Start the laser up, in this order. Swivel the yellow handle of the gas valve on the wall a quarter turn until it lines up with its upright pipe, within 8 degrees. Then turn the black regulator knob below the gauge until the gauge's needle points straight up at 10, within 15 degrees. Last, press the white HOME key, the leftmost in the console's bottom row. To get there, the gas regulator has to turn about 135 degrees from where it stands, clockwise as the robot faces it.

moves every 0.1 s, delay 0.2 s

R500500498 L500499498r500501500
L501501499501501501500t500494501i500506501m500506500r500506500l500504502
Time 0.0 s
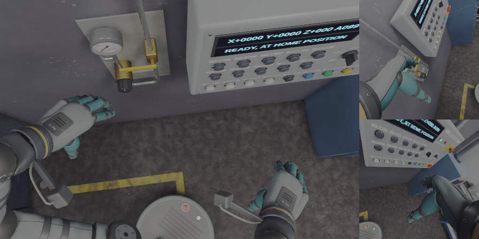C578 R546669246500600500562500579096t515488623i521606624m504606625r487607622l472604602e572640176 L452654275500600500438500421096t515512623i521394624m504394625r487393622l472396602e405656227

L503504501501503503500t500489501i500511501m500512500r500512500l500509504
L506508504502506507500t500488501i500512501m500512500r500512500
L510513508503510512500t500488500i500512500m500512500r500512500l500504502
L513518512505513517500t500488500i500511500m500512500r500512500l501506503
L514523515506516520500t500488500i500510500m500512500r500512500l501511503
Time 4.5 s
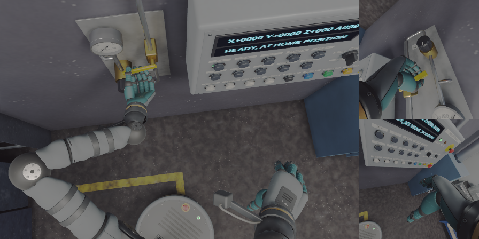C578 R546669246500600500562500579096t515488623i521606624m504606625r487607622l472604602e572640176 L461713331479489597472405483008t515465623i521441624m504443624r488441621l472440609e418661254

L507513497501501480500t502479492i499510496
L508513497501501480500t502480492m500502499
L509512497501501480500i499509496l501502500
L509511497501500480500t502481493r500502499
L510510497501500480500
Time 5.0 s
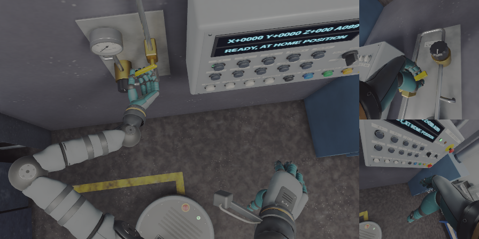C578 R546669246500600500562500579096t515488623i521606624m504606625r487607622l472604602e572640176 L464719332476493597440423479008t515465623i520441624m504443624r488441621l472440609e411673253

L511510497502501480500
L511509497502501479500t502480492i500510496m500503499
L512509497501501479500
L513508497501501480500
L514507497501501480500
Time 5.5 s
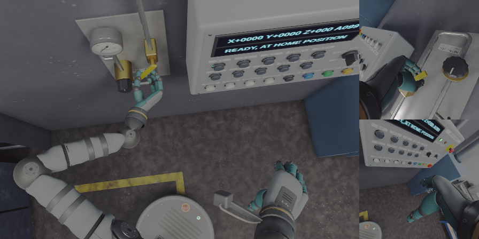C578 R546669246500600500562500579096t515488623i521606624m504606625r487607622l472604602e572640176 L469723332474498597416451476008t514465623i520441624m504443624r487440621l472439610e409681254

L514506497501501480500
L514505497501501480500
L514504497501501479500
L514503497501500480500
L512502497501501484500
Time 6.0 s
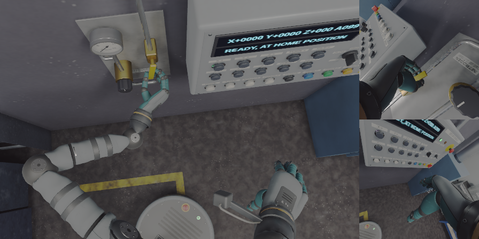C578 R546669246500600500562500579096t515488623i521606624m504606625r487607622l472604602e572640176 L475726333475503597404485475008t514465623i520441624m504443624r487440621l472439610e409690256

L510502497501501488500
L507502496500501493500
Lt505479492i500507498r500502500l500504499
Lt505478492m500501499l500504499
L505501496
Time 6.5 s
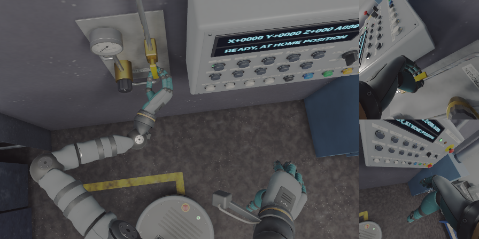C578 R545669246500600500562500579096t515488623i521606624m504606625r487607622l472604602e572640176 L478726334475506597404506474008t513466623i520443623m504444624r487440621l472438610e411696257

Lt504483494i500505498l500503499
L504501495t501494498i500502499r500501500l500501500
L503501494t500501500i500499500m500499500r500499500l500499500
L502500494500501499500i500498500r500498500l500498500
L501499494t501500500i500498500m500498500r500497500l500497500
L499499491t501499499i500498500m500498500r500497500l500497500
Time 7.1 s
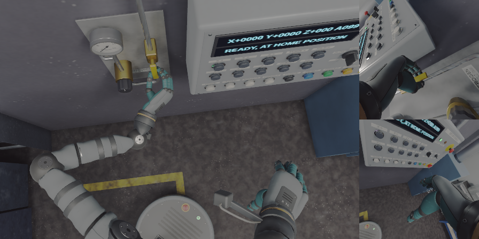C578 R546669246500600500562500579096t515488623i521606624m504606625r487607622l472604602e572640176 L479726333475506597403506475010t513468624i521443624m504444624r487441622l472439610e411696257

L498500488t501502499i500494500m500493500r500493500l500493500
L494502482501501497500t502509500i500486501m500490500r500488500l501490500
L488504478501501494500t502515500i500481501m500484500r501489500l500487500
L484508475502501492500t501517501i500480501m500484501r501487500l500483499
L481511475503502490500i500488500m500486500r500488500l501489500
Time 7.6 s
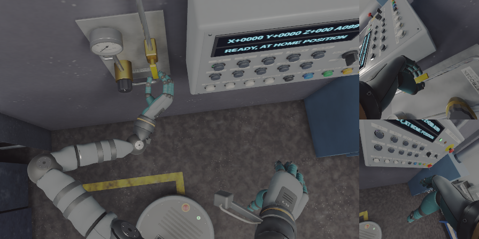C578 R546669246500600500562500579096t515488623i521606624m504606625r487607622l472604602e572640176 L478727328477506597403509476025t513474624i521434624m504434624r487432622l472430610e410692256

L478513476504503489500i500495500m500492500r500490500
L475514479504503489500i500499500m500496500l500497500
L473515483504502489500
L471515488504502489500
L472514497504503489500
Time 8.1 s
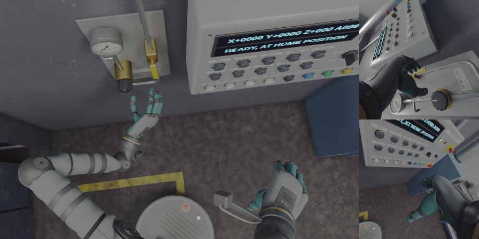C578 R546669246500600500562500579096t515488623i521606624m504606625r487607622l472604602e572640176 L467733316483505598406527482061t514491625i521415625m504415625r488415622l473413610e409686254

L474513506505503490500
L481509514503502494500
L489504519501500497500
L494500520
L497500517
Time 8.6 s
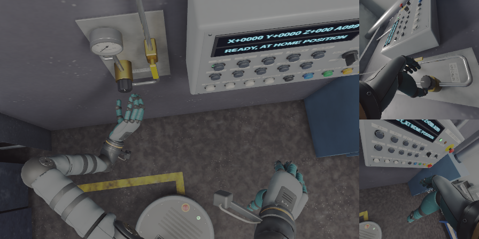C578 R546669246500600500562500579096t515488623i521606624m504606625r487607622l472604602e572640176 L454740316489501599411545490062t514491625i521415625m504415625r488414622l473412609e409690254

L499499514
L499499511t501498499i500503500m500503500r500502500l500502500
L499499507t501492499i500509500m500508500r500508500l500507500
L500499504t500488500i500512500m500512500r500512500l500511500
L500499501t500488500i500511500m500511500r500512499l500510500
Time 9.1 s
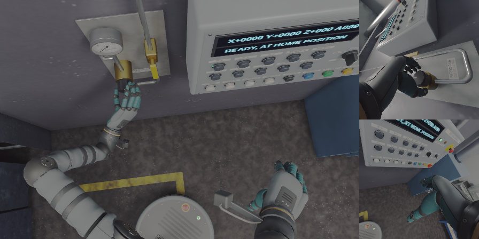C578 R546669246500600500562500579096t515488623i521606624m504606625r487607622l472604602e572640176 L452740326488500599412546489060t515491625i521416625m504415625r488414622l473413610e409693255

Lt500494500i500502500m500501500r500505499
Lt501484497i500506499m500501499
Lt502473493i500512497m500504498
Lt502473493i500514497m500506498
Lt502471492i499518496m500510498r500502500l500502500
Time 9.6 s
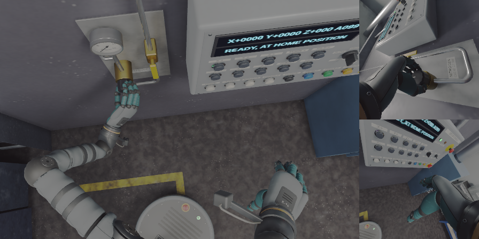C578 R546669246500600500562500579096t515488623i521606624m504606625r487607622l472604602e572640176 L451741327488500599412546489042t515482624i521425625m504424625r488427621l473425610e409693255

L501498498500500505500r500504500l500504500
L501499498499500512500
L501499498498500522500t501472492i500516496
L501499499497501532500t501473493i500515497m501508498
L501499499496501537500t500475493m501507498
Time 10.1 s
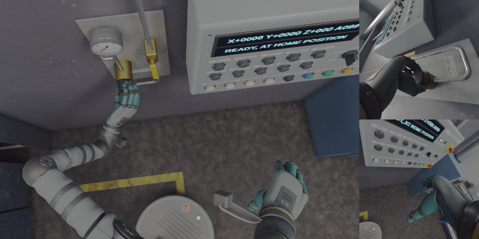C578 R546669246500600500562500579096t515488623i521606624m504606625r487607622l472604602e572640176 L451741327488500599408539489040t516480624i521426625m503425625r488430621l473429610e409691255

L501499499496500539500i499514497
L501499499496500540500t500476494i499513497
L501499499496501540500t500477494
L501498499496501539500m500506499e514473503
L502498499496500539500i500512498
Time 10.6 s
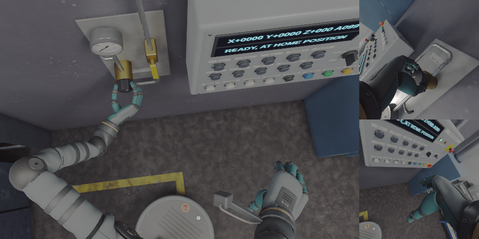C578 R546669246500600500562500579096t515488623i521606624m504606625r487607622l472604602e572640176 L451741327488500599405472488040t516481624i521426625m504426625r488431621l473429610e410674253

L502499499496500539500e534471515
L502499499496501539500
L502499499496501539500
L503500499496500539500e561481519
L503500499496500539500e554491515
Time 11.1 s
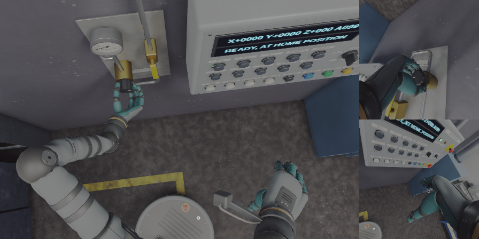C578 R546669246500600500562500579096t515488623i521606624m504606625r487607622l472604602e572640176 L451740327488499599449414493040t516481624i521426625m504426625r488431621l473429610e425658259

L503500499495500540500e547499512
L503501499496500535500t497477495e538505511
L503501499497500527500e526508509
L503501499498500517500e513507506
hold
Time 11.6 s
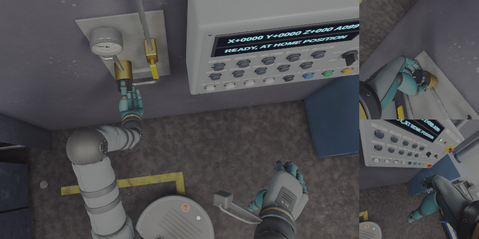C578 R546669246500600500562500579096t515488623i521606624m504606625r487607622l472604602e572640176 L451740327488499599518402501040t518482624i522426625m504426625r488431621l473429610e452654267

L503501499499500502500t495478495i499511498m501504499
hold
hold
Lt495478495
hold
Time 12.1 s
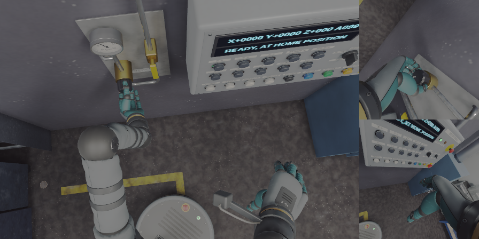C578 R546669246500600500562500579096t515488623i521606624m504606625r487607622l472604602e572640176 L451740327488500599533406504040t518482624i522426625m505426625r488431621l473429610e456655268

hold
L503502498t496484497i499508499m500503499
Lt499495500i500502500m500501500e492504502
L502501497t500501500i500499500m500499500r500499500l500499500
L502501496t499501500i500498500m500498500r500498500l500498500e490503501
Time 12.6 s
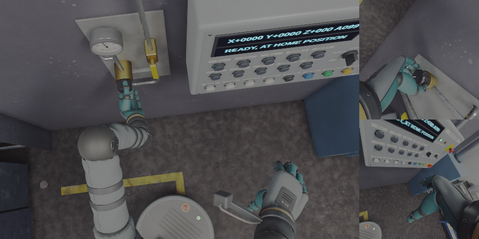C578 R546669246500600500562500579096t515488623i521606624m504606625r487607622l472604602e572640176 L451740327488500599533406504041t517482624i522426626m505426625r488431621l473429610e456655268

L505500492t498501500i500498500m500497500r500497500l500497500e488505501
L509499487500500499500t499501500i500498500m500497500r500497500l500497500e487505501
L518498482499501496500t499505500i500494500m500494500r500492500l500492500e485505501
L528499478497502492500t499508499i499490499m500491500r500487500l500486500e482507501
L535498477495503489500t498506500i499492500e477511500
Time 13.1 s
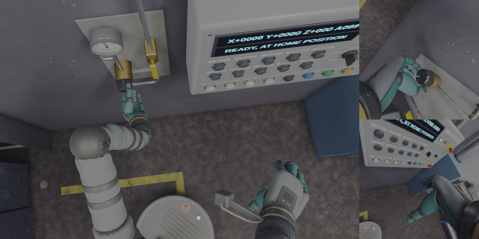C578 R546669246500600500562500579096t515488623i521606624m504606625r487607622l472604602e572640176 L454741324489501599532405504047t517485625i522422626m505423625r488428621l473426610e449657268

R501500498 L539497478495505487500i499497500e482511500
L541497479495505487500m499499500r500498500l500499499e495506502
L542497480494505487500
L543497480494505487500
L543497481495504487500l500501500
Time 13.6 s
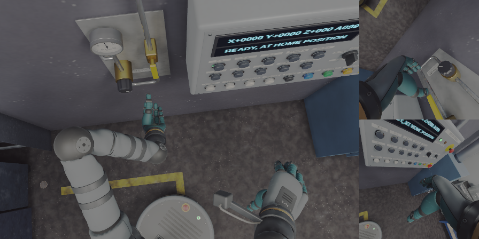C578 R546669246500600500562500579096t515488623i521606624m504606625r487607622l472604602e572640176 L474740313496511599513401511063t515492625i521414626m504414625r488415621l473412610e441661268

L543497482494504487500
L543496483494505487500l499496499
L542495485494505487500
L542495487494505486500
L541495490494506485500l499500500
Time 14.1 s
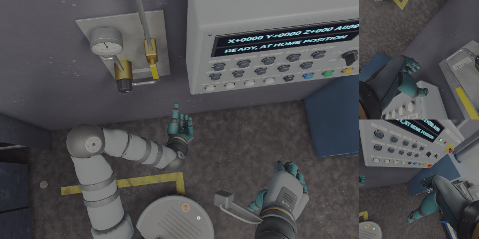C578 R546669246500600500562500579096t515488623i521606624m504606625r487607622l472604602e572640176 L498739304508521597490403522063t515492625i521414626m504414625r488415621l474417611e448660270

L538495494493506485500l499500500
L534495500493505485500
L530494507494505486500l500500499
L521495514496504490500
L512497519498503494500l500500499e496507503
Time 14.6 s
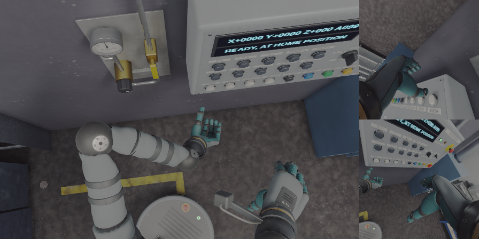C578 R546669246500600500562500579096t515488623i521606624m504606625r487607622l472604602e572640176 L520737301524528593466413535063t515492625i521414626m504414625r488415621l473416611e451661271

L505498516499502497500l499494498
L501499510
L499499504
hold
hold
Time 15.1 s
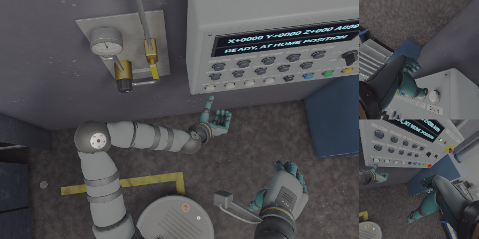C578 R546669246500600500562500579096t515488623i521606624m504606625r487607622l472604602e572640176 L527735309531529590459418541063t515492625i521414626m504414625r488415621l474417611e450664272

hold
hold
hold
L500499497
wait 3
L500500502
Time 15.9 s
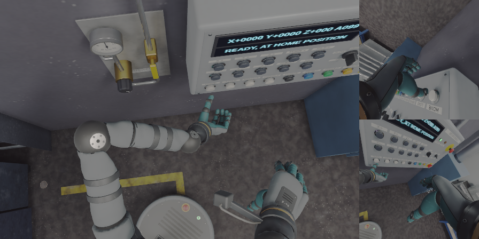C578 R546669246500600500562500579096t515488623i521606624m504606625r487607622l472604602e572640176 L527735309531529590459418541063t515492625i521414626m504414625r488415621l474416611e450664272

L500500506
L499499508
L499499507
L499499506
L500499505
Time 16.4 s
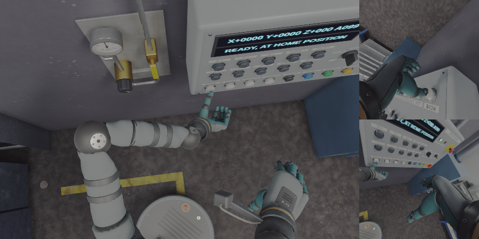C578 R546669246500600500562500579096t515488623i521606624m504606625r487607622l472604602e572640176 L527735312531529590459418541063t515492625i521414626m504414625r488415621l474416611e450663272

R500500499
Lt500501499
hold
hold
L500500495
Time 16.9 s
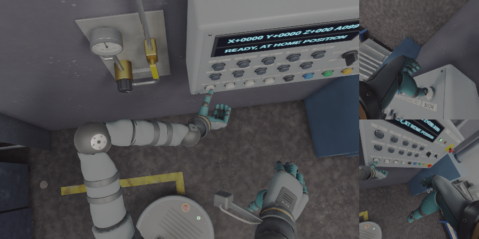C578 R546669246500600500562500579096t515488623i521606624m504606625r487607622l472604602e572640176 L527735314531529590459418540062t515491624i521414626m504414625r488415621l474416611e450663272

L501500488
L502500477
L503500467
R500499497 L503499462t500500501
L503499464
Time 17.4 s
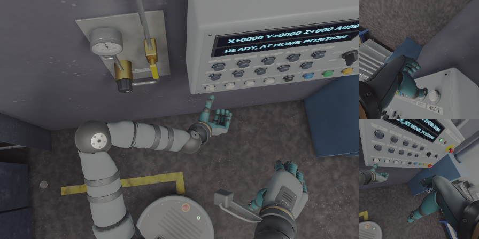C578 R546669247500600500562500579096t515488623i521606624m504606625r487607622l472604602e572640176 L527735307531529590459418541062t515492624i521414626m504414625r488415621l474416611e450663272

L503499473
L502500483
L501500492
hold
hold
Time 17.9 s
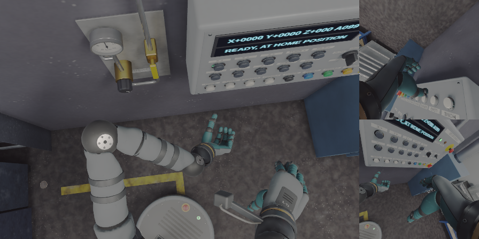C578 R546669246500600500562500579096t515488623i521606624m504606625r487607622l472604602e572640176 L529735293531529590459418541062t515492625i521414626m504414625r488415621l474416611e454662272

hold
hold
hold
hold
hold
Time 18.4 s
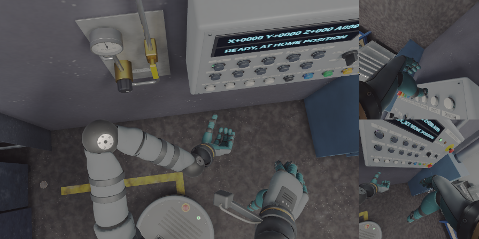C578 R546669246500600500562500579096t515488623i521606624m504606625r487607622l472604602e572640176 L529735293531529590459418541062t515492625i521414626m504414625r488415621l474416611e454662272

hold
hold
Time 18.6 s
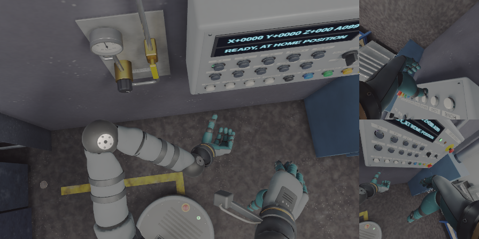C578 R546669246500600500562500579096t515488623i521606624m504606625r487607622l472604602e572640176 L529735293531529590459418541062t515492625i521414626m504414625r488415621l474416611e454662272

hold
hold
hold
hold
hold
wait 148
done
